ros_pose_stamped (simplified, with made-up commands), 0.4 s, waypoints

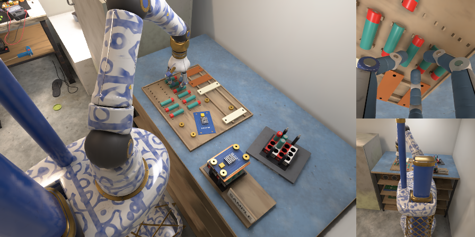R 480 265 902, -1 0 -100, 7 100 0, 29, tips 0 -23 147, 19 11 147, -20 12 147. Base. Camera 16 -317 1597, 38 48 -79, 79 -61 2
pose: {position: {x: 0.4802, y: 0.2652, z: 0.9021}, orientation: {x: -0.035, y: -0.999, z: 0.001, w: 0.004}}
gripper: {position: 0.0294}
thumb: {thumb_x: 0.0000, thumb_y: -0.0225, thumb_z: 0.1467}
index: {index_x: 0.0193, index_y: 0.0113, index_z: 0.1471}
middle: {middle_x: -0.0200, middle_y: 0.0117, middle_z: 0.1469}
base: {forward: 0.0000, left: 0.0000, turn_left: 0.000}

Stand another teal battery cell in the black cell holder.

pose: {position: {x: 0.4809, y: 0.2630, z: 0.8770}, orientation: {x: -0.035, y: -0.999, z: 0.000, w: 0.003}}
gripper: {position: 0.0295}
index: {index_x: 0.0194, index_y: 0.0113, index_z: 0.1471}
middle: {middle_x: -0.0196, middle_y: 0.0113, middle_z: 0.1468}
base: {forward: 0.0000, left: -0.0002, turn_left: 0.000}
